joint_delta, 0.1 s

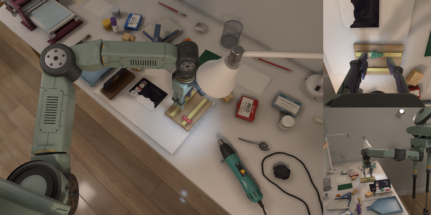R joints -25 107 92 97 73 86 40, 700 -216 829, 0 0 -100, 93 -36 0, 50. Torso joints 566. Base. Camera 246 -323 1635, 43 19 -88, 34 -94 -4

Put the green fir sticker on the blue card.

R502494507500507494500500 B500500500
